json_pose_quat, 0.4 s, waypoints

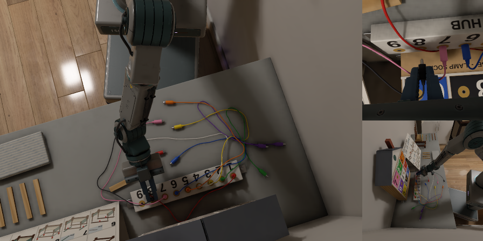R 692 73 72, 80 26 -55, -31 95 -1, 10. Camera 726 166 1309, -21 -1 -98, -3 100 -1
{"arm": {"position": [0.692, 0.073, 0.072], "rotation": [0.471, -0.141, 0.868, 0.072], "gripper": 0.010}}

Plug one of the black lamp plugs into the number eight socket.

{"arm": {"position": [0.692, 0.073, 0.060], "rotation": [0.472, -0.138, 0.868, 0.071], "gripper": 0.000}}
